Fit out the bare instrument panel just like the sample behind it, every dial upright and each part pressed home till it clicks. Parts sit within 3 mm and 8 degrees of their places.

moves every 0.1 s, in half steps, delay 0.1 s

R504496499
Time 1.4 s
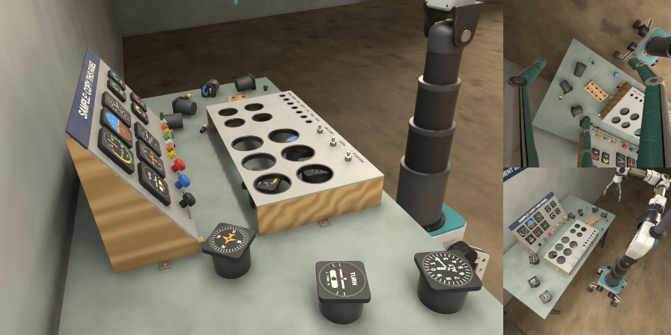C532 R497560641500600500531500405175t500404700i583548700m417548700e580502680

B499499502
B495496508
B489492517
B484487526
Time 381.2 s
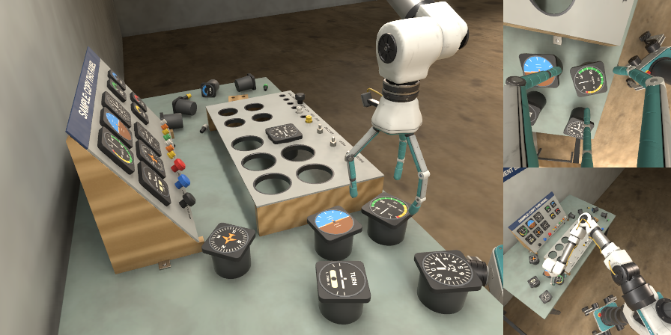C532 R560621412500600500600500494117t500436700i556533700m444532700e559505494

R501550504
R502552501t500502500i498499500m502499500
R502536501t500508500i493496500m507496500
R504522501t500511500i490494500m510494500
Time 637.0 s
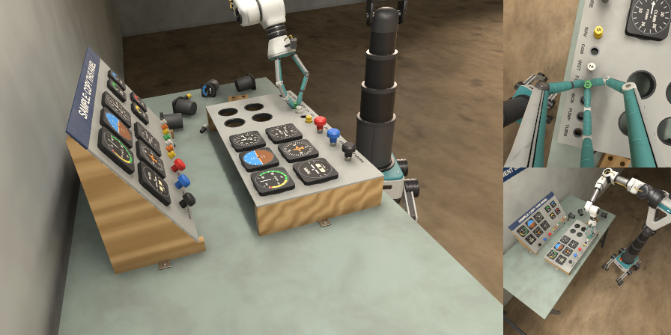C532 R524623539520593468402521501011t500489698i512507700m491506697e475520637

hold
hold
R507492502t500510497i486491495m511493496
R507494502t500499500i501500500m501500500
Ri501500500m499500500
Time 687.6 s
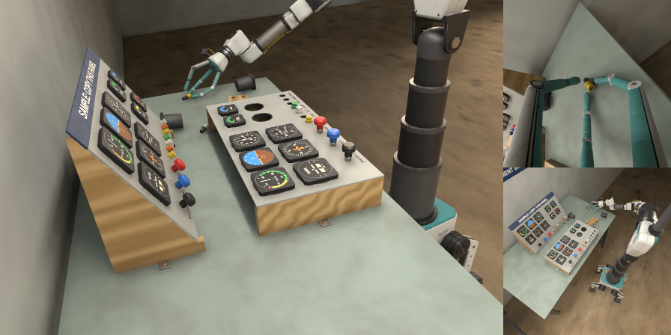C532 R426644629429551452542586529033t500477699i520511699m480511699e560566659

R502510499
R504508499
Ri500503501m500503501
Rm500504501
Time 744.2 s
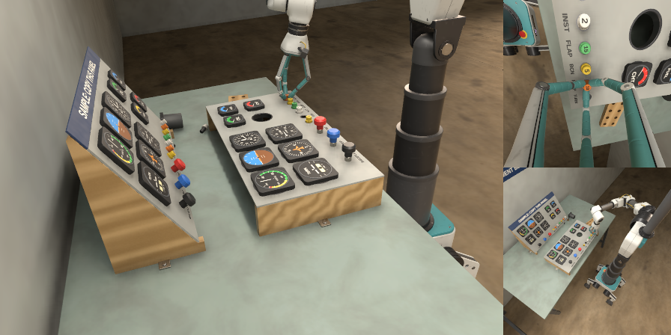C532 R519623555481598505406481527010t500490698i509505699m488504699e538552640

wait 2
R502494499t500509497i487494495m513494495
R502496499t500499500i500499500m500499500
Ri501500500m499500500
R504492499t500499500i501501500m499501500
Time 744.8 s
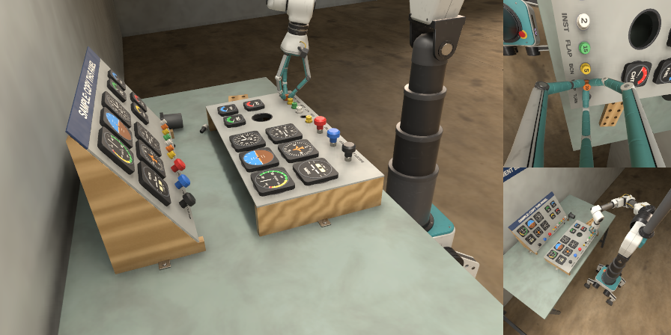C532 R519623555481598505406480527013t500487698i511505699m486504699e538551640

R504472499t500499500i501501500m499502500
R503450497t500501500i499500500m501500500
R503436497t500495500i505504500m496503500
R504438499t500488501i511507500m491507500
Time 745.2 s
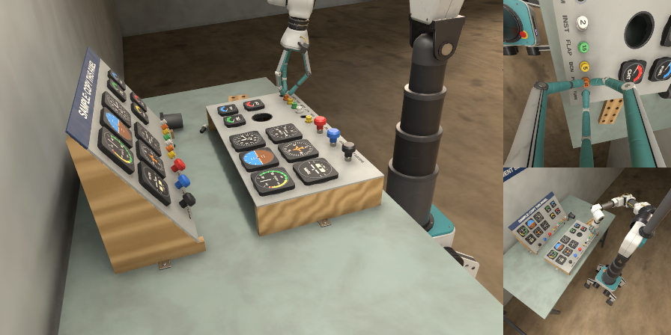C532 R519617555481598505406480527017t500486698i512506699m485506699e537549640

R502456499t500482501i515510500m487510500
R502474499t500481501i516510500m486510500
Rt500482500i516509500m485509500
Rt500485500i514508500m487508500
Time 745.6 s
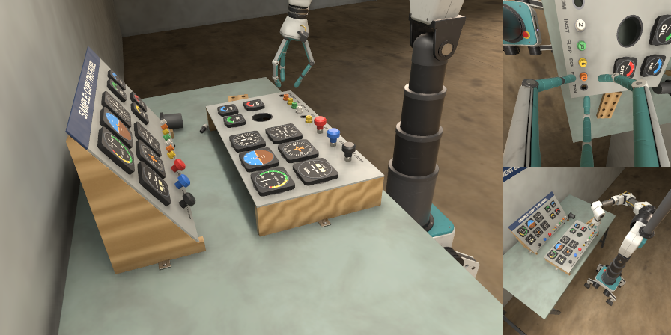C532 R519612556481598505406480527063t500461699i533519700m467518699e536547640

hold
Rm496503500
hold
B504500505
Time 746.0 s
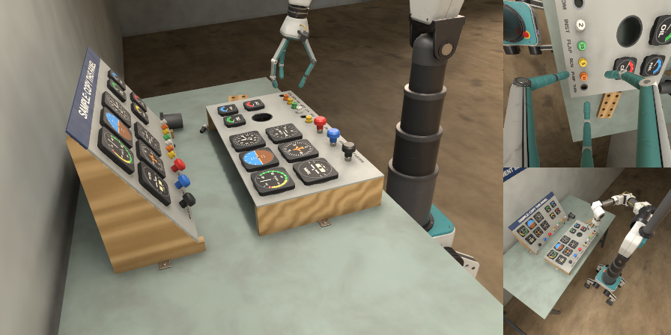C532 R519611555481598505406480527082t500452699i541524700m459524699e536547640

B514500518
B527500536
B538500552
B544500560
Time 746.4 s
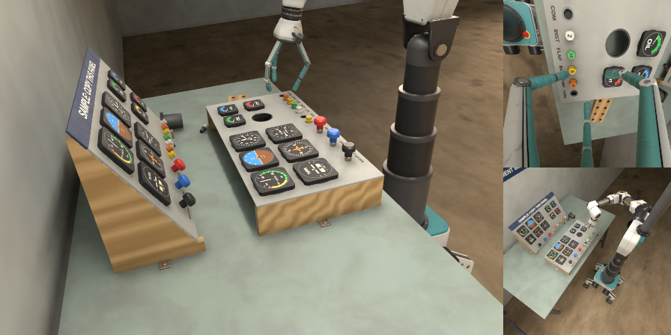C532 R509611543481598503404480518082t500452699i541524700m459524699e517547629

B544500558
B538499549
B526499535
B512500516
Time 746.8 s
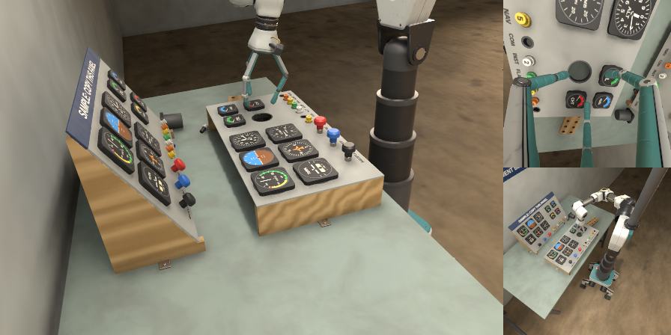C532 R493612522481598501402481504082t500452699i541524700m459524699e490547608

hold
hold
hold
hold
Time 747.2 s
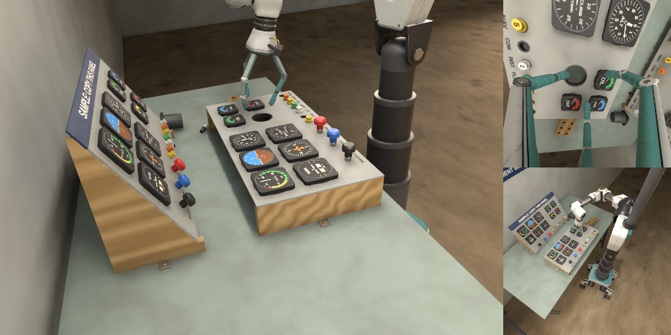C532 R494611522480598500402480503082t500452699i541524700m459524699e489547607

hold
hold
R500482527498512501500
R493468554496526499500
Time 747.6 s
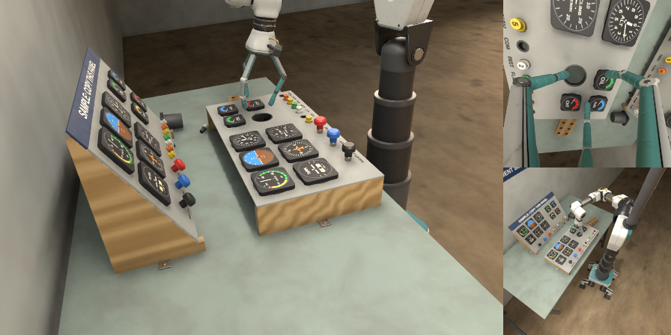C532 R494611522480598500402480505082t500452699i541524700m459524699e489547608

R476462574493546498500
R461466574491560497500
R447476561488568495500
R443486546489566497500
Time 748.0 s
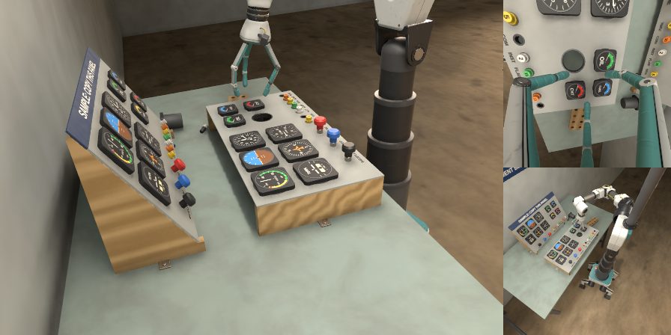C532 R488606534483598501407483534082t500452699i541524700m459524699e493542621

R445492533491560497500
R449496525493556498500
R445496525491560497500
R436496529491568497500
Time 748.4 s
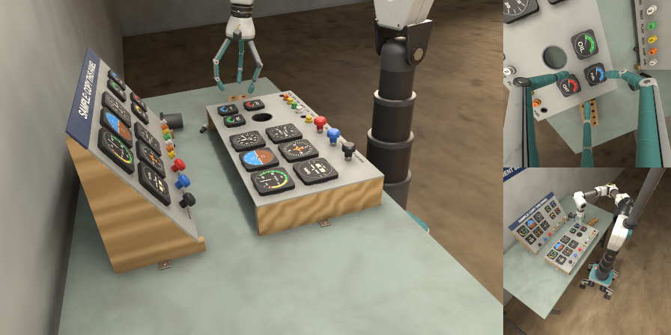C532 R479605539485599501424488563082t500452699i541524700m459524699e496540626

R429496534489576497500
R427498534489578497500
R425498535491580497500
R425496535491580497500
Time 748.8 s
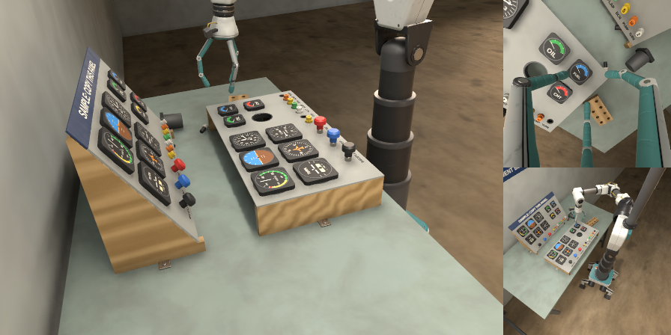C532 R467605544488599501457494590082t500452699i541524700m459524699e498539629

R429496534493576498500
R434496530493570498500
R443498525495562497500
R449500523495558497500
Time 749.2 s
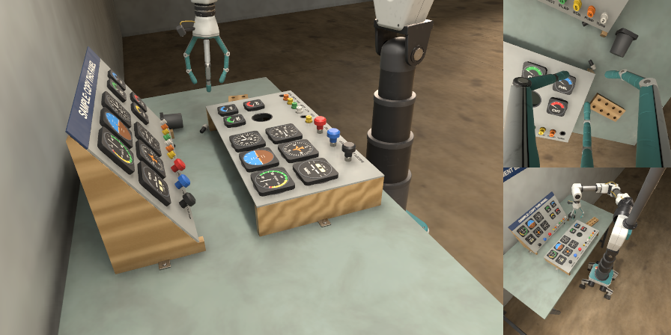C532 R455605550491600501497499600082t500452699i541524700m459524699e498539630

R444502523495560497500
R435506526495566497500
R424514526495574497500
R419522524495578497500
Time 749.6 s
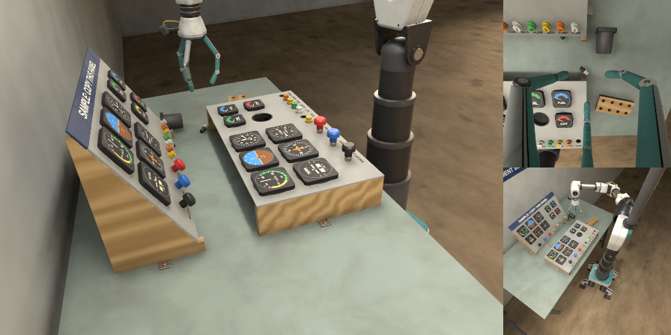C532 R445606554494600501532501595082t500452699i541524700m459524699e497540628

R414532521495580497500
R413540517497582497500
R410552512497582497500
R409560508498580499500
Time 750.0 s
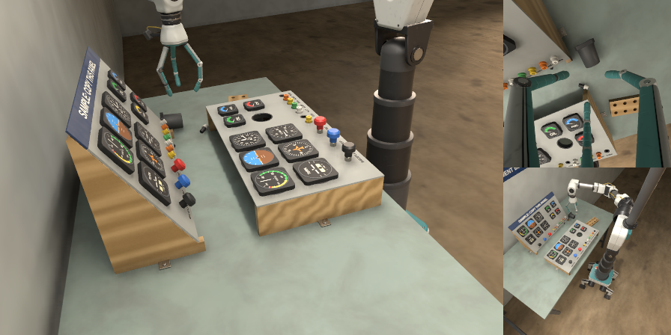C532 R431613557498600500571502570082t500452699i541524700m459524699e494543621

R414564506499574498500
R424560506499566498500
R442560502499552498500
R459556502500538500500
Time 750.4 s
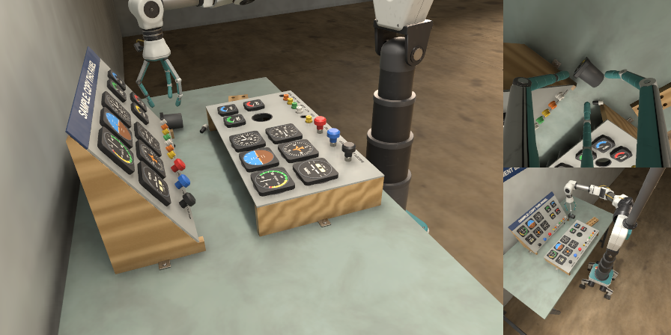C532 R417624558500600500592500538082t500452699i541524700m459524699e490547610

R475542499501524502500
R487524500
R496510499501506502500
R500502500
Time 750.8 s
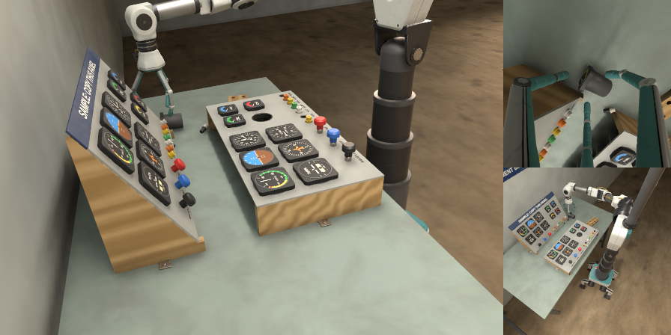C532 R414630558500600500596500528082t500452699i541524700m459524699e489548606

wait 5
R502496499
hold
hold
hold
R502516501
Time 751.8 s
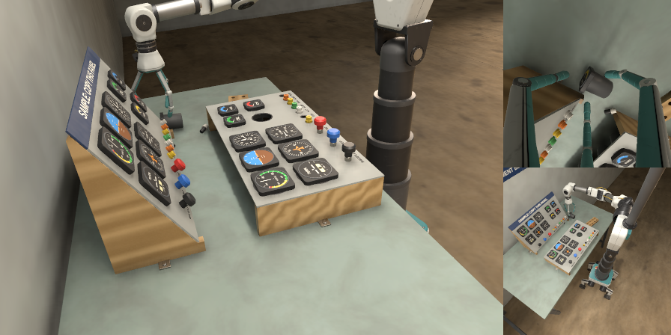C532 R413630558500600500596500528082t500452699i541524700m459524699e489548606

R502534501
R503550503
R502550501t500503500i498499500m502498500
R504538501t500508500i493496500m507496500
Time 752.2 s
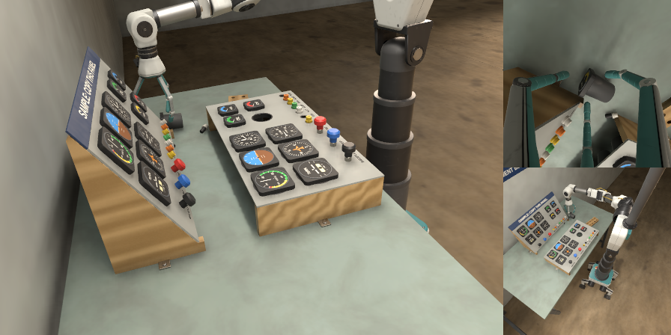C532 R413636558500600500596500528081t500453699i541524700m459523699e490551604

R504522501t500512500i490494500m510494500
R504508499t500512500i490494500m510494500
Rt500512500i490494500m505497500
Rt500512500i499500500m498501500
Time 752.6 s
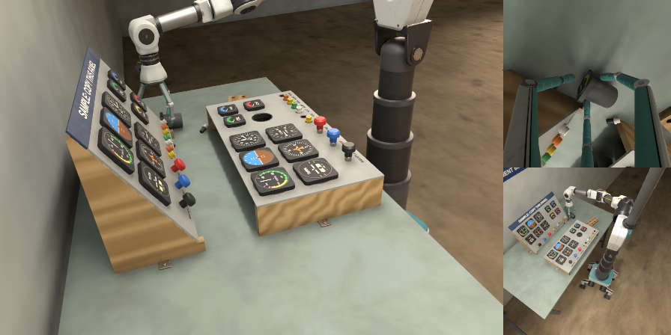C532 R413640558500600500596500528056t500469699i531517700m468518700e490552604

Rt500501499i495498499m505498499
Rt500504497i485493496m516492496
R504494499t500513495i474486492m528485492
R514472504500494500500t500519494i468483489m533483489
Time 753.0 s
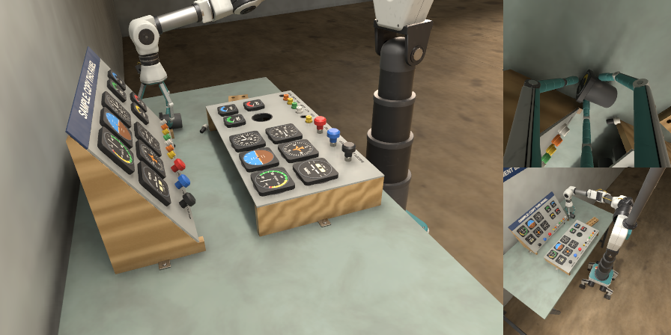C532 R413640558500600500596500528045t500479696i530512699m469513698e490552604

R526452509500484500500t500512496m532487490
R541452517500470500500t500510497m532488490
R554468522500460500500
R559486524500456500500
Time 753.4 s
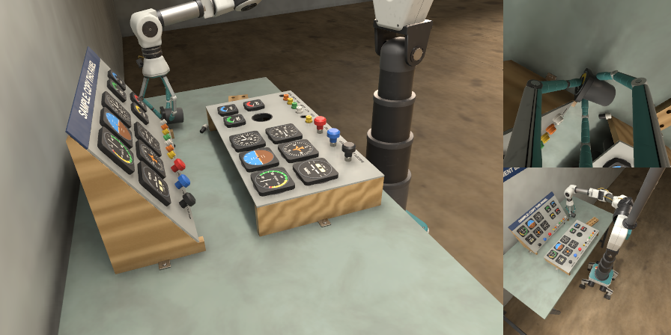C532 R418634561500600500592500540042t500482695i530510699m469512698e492550611

R561494524500456500500i468489489
R559494524500456500500
R561494524499456498500i468489490
R563496523499454498500m533488490
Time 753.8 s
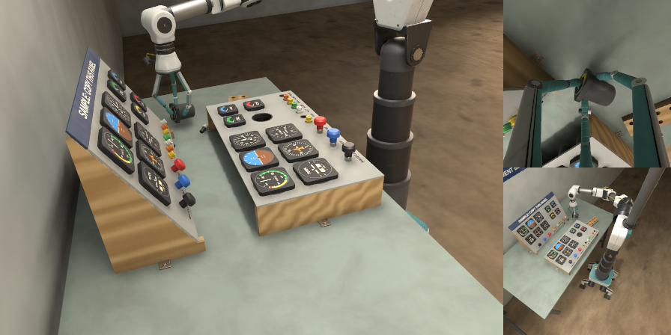C532 R427634565499600500579501562042t500482695i529511698m469512698e497549622

R563498523499454498500
R559508524499456498500
R552516520500462500500i467490490
R537528514500474500500
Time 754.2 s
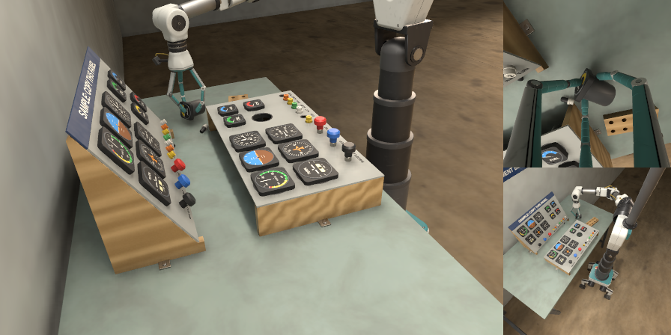C532 R437635569499600500561500579042t500482695i529511699m469512698e501547630

R521532506t500507498i475492493m525491493
R509524502t500502499i492497498m509497498
Rt500499500i501500500m499500500
Rt500499500i501501500m499501500
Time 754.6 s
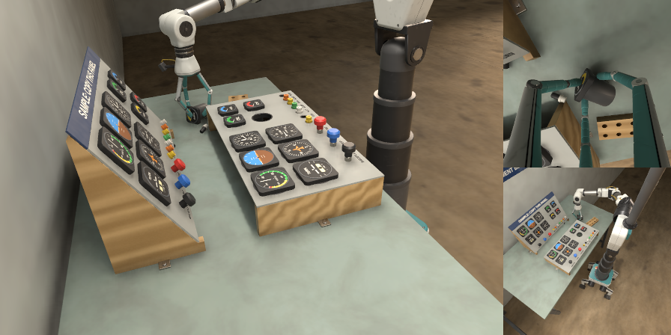C532 R439640569499600500556501583045t500480695i531511699m468512698e502548631

Rt500499500i501501500m499501500
R502498499t500498500i501501500m499501500
Rt500492501i504504500m496504500
Rt500482503i508508501m492508501
Rt500482503i506508501m494508501
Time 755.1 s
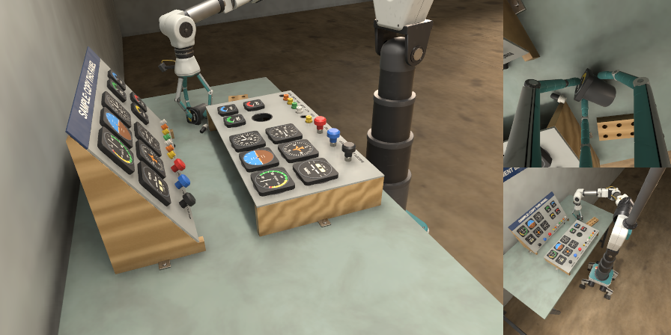C532 R439640570500600500557500582055t500474696i534514699m464515699e502548631

Rt500488502i502505500m498505500
Rt500495501m502501500
Rt500498501i499501500m502500500
Rt500499500
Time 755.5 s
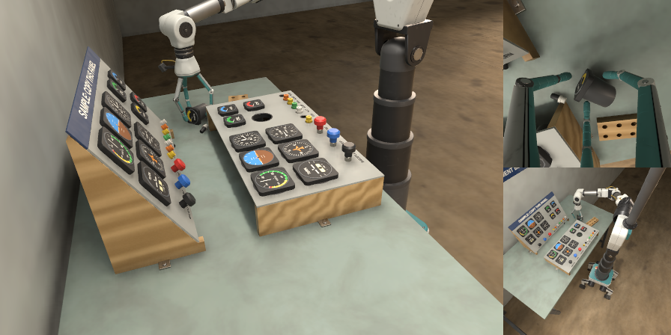C532 R439640569500600500557500582074t500457699i538522699m462522699e502548630

R504496499t500499500i500501500
hold
R504494499
R502490499
R502466499
R501442498502500499500t500498500i501501500m499501500
R497434490507500496500
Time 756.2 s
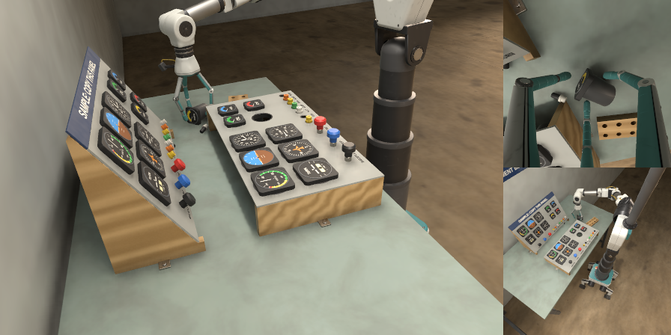C532 R439637569500600500557500582075t500456699i538522699m462522699e502547631

R491444482512500492500t500497500i502501500m498502500
R483468472517500487500i502501500m498501500
R480486466522500483500t500498500i503501500m497501500
R479498464524500483500t500498500i503502500m497501500
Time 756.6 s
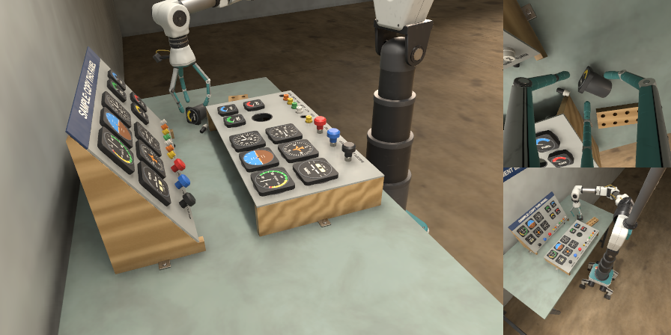C532 R437630567504600506556493582080t500453699i540523699m460523699e496547623

R482502466523500485500t500498500i502501500
R486500473518500491500m499501500
R493498483513500494500
hold
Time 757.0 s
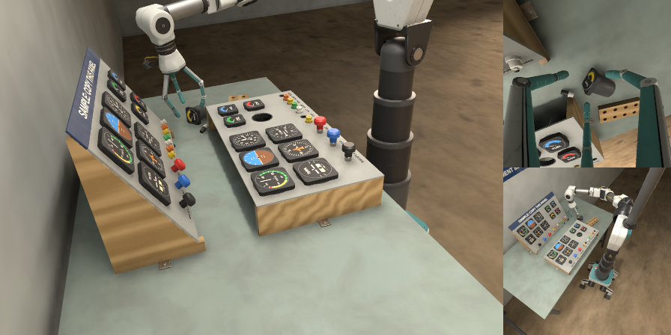C532 R434630563513598518555478580084t500451699i542524699m458524699e490548610

hold
R502498499
hold
hold
hold
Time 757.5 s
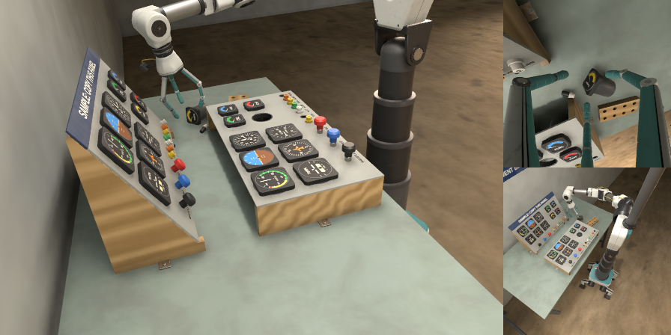C532 R434630562513597520555476580085t500451699i542524699m458524699e490548609

R502518499
R502538499
R505554503
R506554505500500500500t500503500i497499500m503499500
R506540507t500508500i493496500m507496500
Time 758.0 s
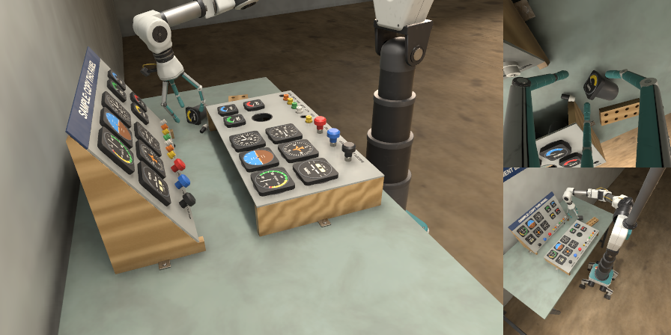C532 R434636563513597520555476580084t500451699i542524699m458524699e490550607

R506524505t500512500i490494500m510494500
Rt500512500i490494500m510494500
Rt500501500i498499500m502499500
Rt500505499i490494498m511494498
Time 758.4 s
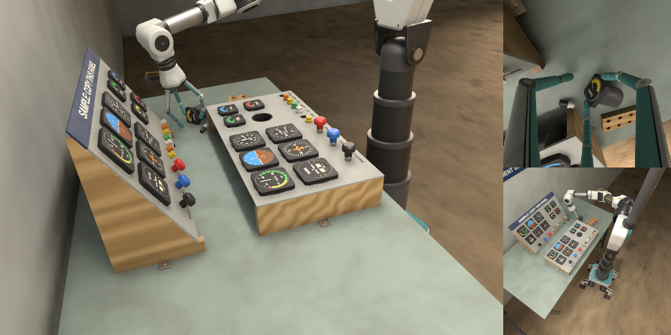C532 R434641564514597520555476580063t500465699i534519700m465519700e491551607

Rt500513496i478488494m522488494
Rt500521494i469483491m531483491
R504496499499500502500
R508486506486500510500t500506498
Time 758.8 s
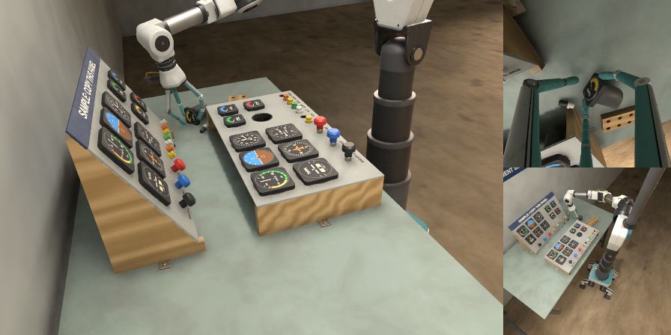C532 R434641564514597520555476580046t500482694i533511698m467511698e491551607

R513476515472500519500t500498501i474494494m526494494
R521464527457500529500t500485506i495504502m505504502
R527456536446500537500i493509502m506505502
R533454540441500540500i493506501m508505501
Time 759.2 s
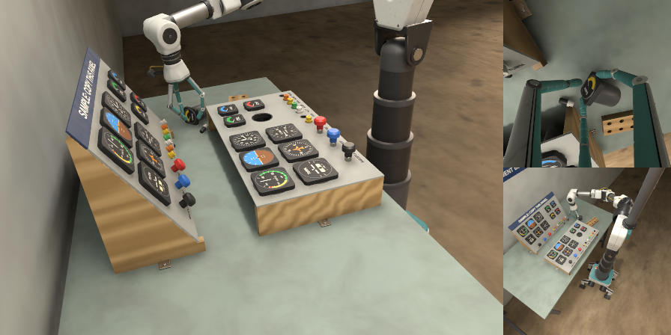C532 R435638565503600505557495582052t500474698i534511700m466512700e500549627

R536456544437500541500i490505500m511504500
R538460545437500541500i489503499m513503499
R538464543439500541500i487502498m514502498
R532470537450500536500i486499497m515499497
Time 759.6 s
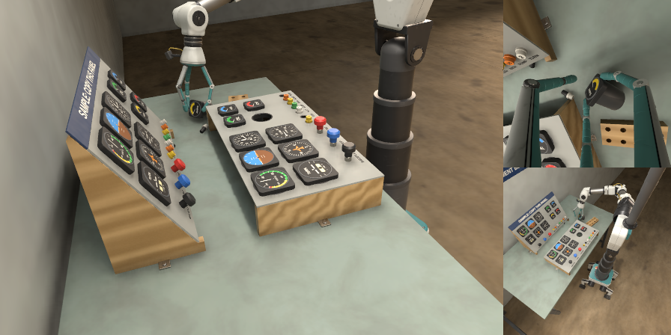C532 R439632570481594471553535577059t500470699i534519701m466519701e518534652

R523478529462500528500i485498497m516498497
R515484523471500521500i483497497m517496497
R512488519476502517500i482496496m518495496
R512490519481502514500i481495496m520494496
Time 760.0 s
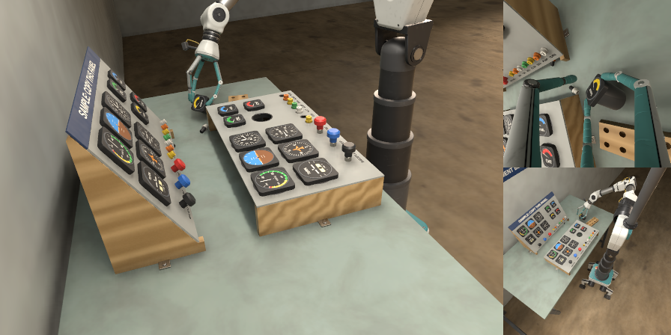C532 R443628573468581451545558567059t500470699i534520701m467520701e525521659

R513494523i479494496m521494495
R512494519493502506500i478494495m522494495
R513496521i477493495m523494495
R516502527i476493495m524494495
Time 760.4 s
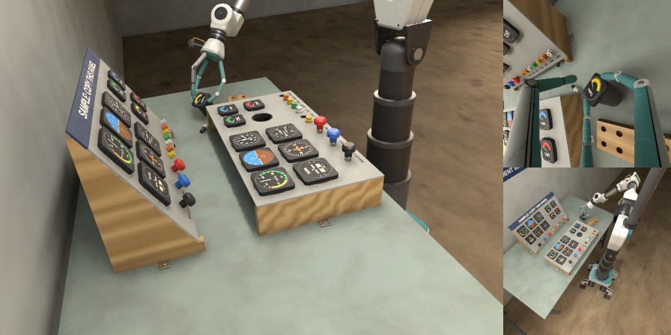C532 R444626577464576446543565563058t500470699i534518700m467518700e526514660

R520504532i475493494m525493494
R522506533i473493494m526494494
R520506525t500492500i480498495m520499495
R515504516t500486500i485503496m514504496
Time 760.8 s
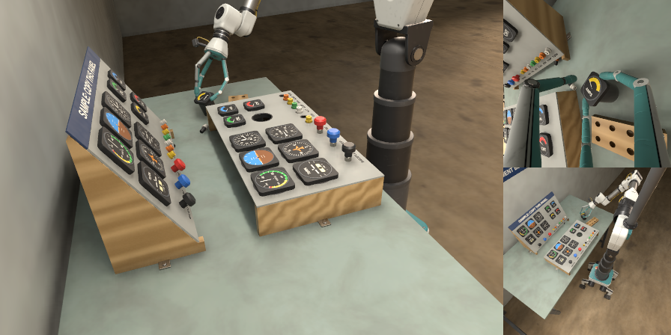C532 R447627582463575446543566562056t500469699i533515700m467515700e528511662

Rt500485500i489506497m510507497
Ri491507497m508508497
Ri493506498m508506498
R501500498i495504499m507504499
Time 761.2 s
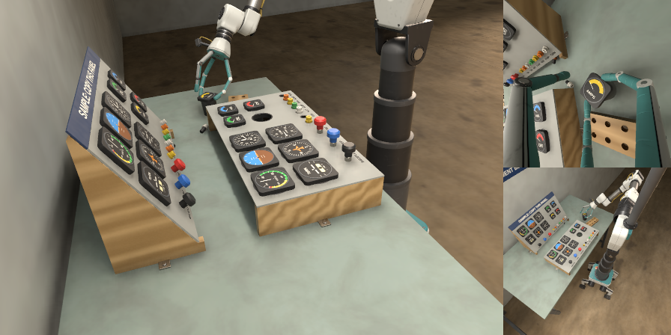C532 R448628584463576446543566562073t500453699i533522698m465523698e529510662

Ri497503500m506502500
Ri498502501m504502501
Ri500502501m503501501
Ri501501501m502500501
Ri502501501m501500501
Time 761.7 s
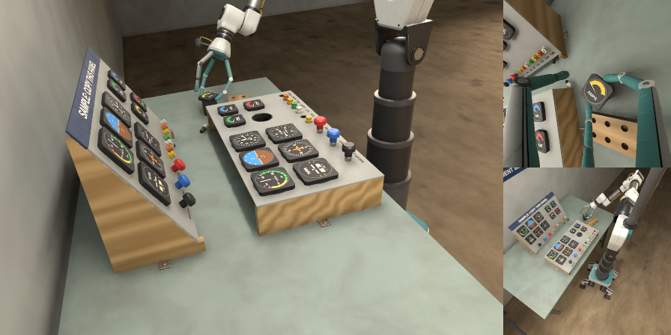C532 R448628584463576446543565562076t500452699i534525699m465526699e529511662

Ri503500501m500500501
Ri505499500m499499500
Ri505498500m498499500
Rm496499500
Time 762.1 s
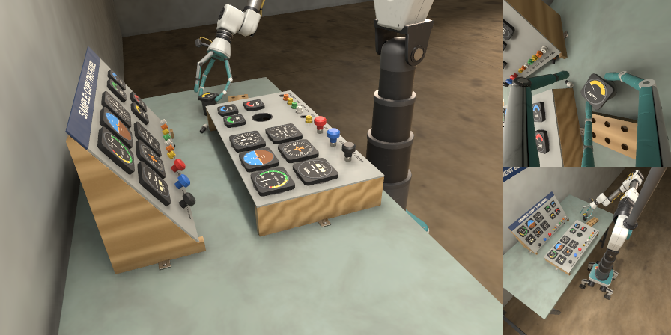C532 R448628584463576446543565562079t500452699i540525699m463525699e529511662

Rm496499500
Ri501500500m497500500
Rm498500500
R504496499
R504494501
R507482504
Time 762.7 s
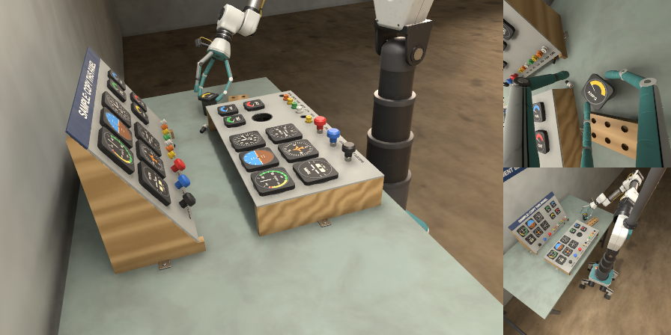C532 R448628584463576446543566562082t500452699i541524699m459524700e529511662

R512462511
R515442514
R512428511
R508422506e512430499
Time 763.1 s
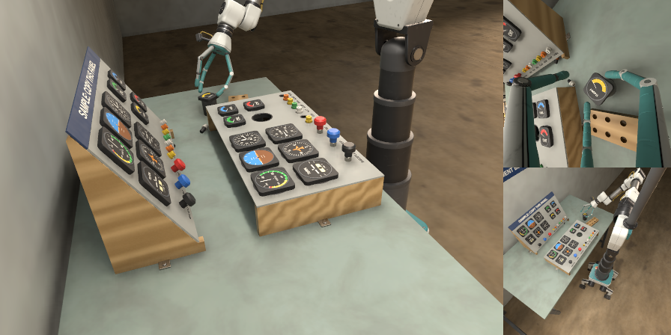C532 R450621586463575446543566562082t500452699i541524699m459524700e532504663

R504424501e508430493
R503424497e508430491
R503424497e507432490
R501422498t500498500i502501500m498501500e511432488
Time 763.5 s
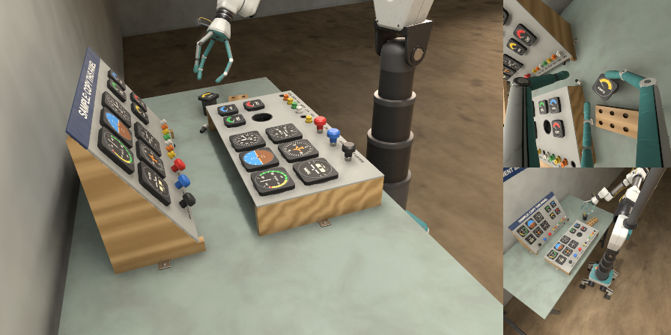C532 R450609586463576446543565562082t500452699i541524699m459524700e533492662

R501420498e513430486
R501432498e511442486
R503454497e508462491
Re503484497
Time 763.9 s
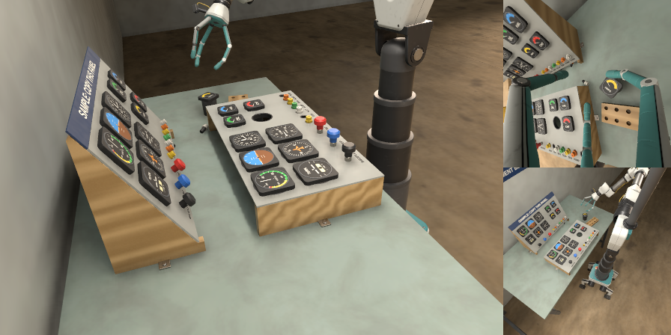C532 R450598586463576446543565562086t500451699i543525699m457525700e535481660

hold
hold
hold
hold
B497502506
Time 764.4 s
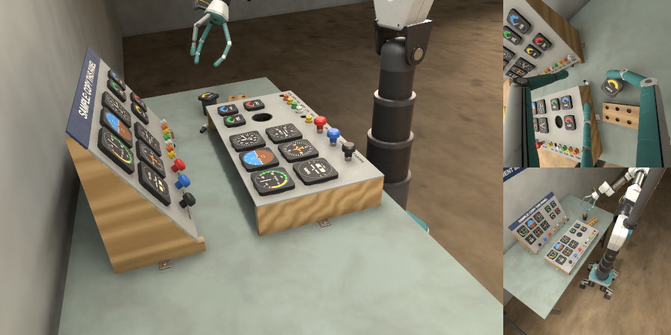C532 R450597586463576446543566562086t500451699i543525699m457525700e535481660

B491504517
B483507529
B477509540
B471512550
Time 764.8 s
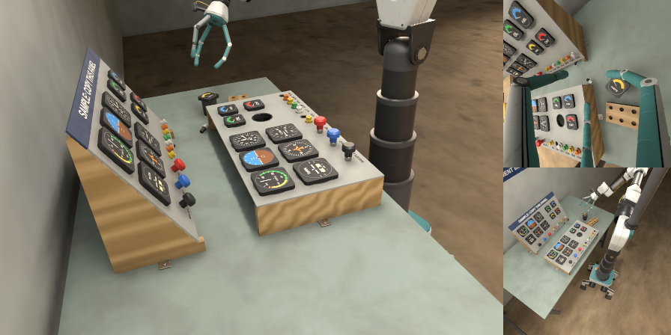C532 R452597577467575444539566565086t500451699i543525699m457525700e533480655

B466514559
B461515567
B458515573
B456516577
